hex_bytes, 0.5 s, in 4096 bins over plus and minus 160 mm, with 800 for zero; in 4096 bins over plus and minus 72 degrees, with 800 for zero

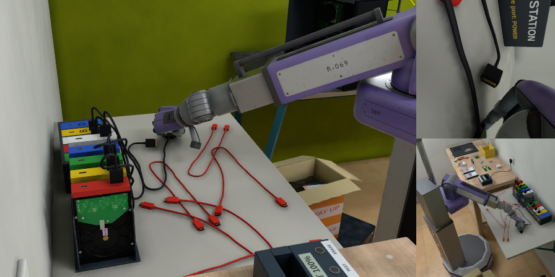R -98 593 1260, 10 68 73, -99 3 11, 2, tips 14 34 121, 15 68 123, 6 34 81, -8 30 73, -16 31 64. Base. Camera 604, 1 43 90, 100 -2 0

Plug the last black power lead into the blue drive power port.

72C7FC73A800800800FFF7F97B68267F28658248027F27B68047EC7BD80A7FA7CE800800800
